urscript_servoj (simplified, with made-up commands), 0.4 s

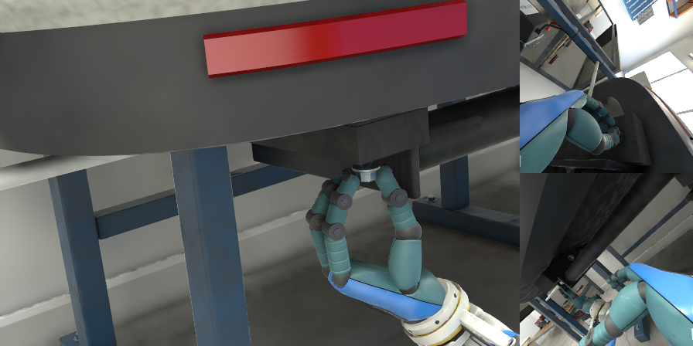R joints -26 18 -35 123 85 -15 6, 346 46 97, 12 99 1, 99 -12 0, 96, tips 15 -12 123, 21 106 124, 4 106 125. L joints 6 8 -22 76 47 96 103, 453 247 176, -1 0 100, -47 -88 0, 13, tips 16 -31 124, 24 -61 124, 5 -59 123. Torso joints 109. Base. Camera 8 667 363, 79 -56 -27, -60 -79 -11
right: servoj([-0.4502, 0.3089, -0.6034, 2.1404, 1.4849, -0.2677, 0.1090])
right: rq_move(0)
right: set_thumb([0.015, -0.012, 0.123])
right: set_index([0.021, 0.106, 0.124])
right: set_middle([0.004, 0.106, 0.125])
left: servoj([0.0969, 0.1375, -0.3927, 1.3281, 0.8118, 1.6724, 1.7926])
left: rq_move(220)
left: set_thumb([0.016, -0.031, 0.124])
left: set_index([0.024, -0.061, 0.124])
left: set_middle([0.005, -0.059, 0.123])
set_torso([0.109])
set_base([0.000, 0.000, 0.0000])

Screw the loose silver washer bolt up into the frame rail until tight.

right: servoj([-0.4498, 0.3095, -0.6039, 2.1404, 1.4849, -0.2668, 0.1091])
right: set_index([0.021, 0.106, 0.125])
left: servoj([0.0159, 0.5649, -0.6851, 1.5742, 0.8569, 1.3877, 2.5083])
left: rq_move(221)
left: set_thumb([0.015, -0.031, 0.124])
left: set_index([0.024, -0.059, 0.125])
left: set_middle([0.006, -0.058, 0.125])
set_base([0.000, 0.000, -0.0003])
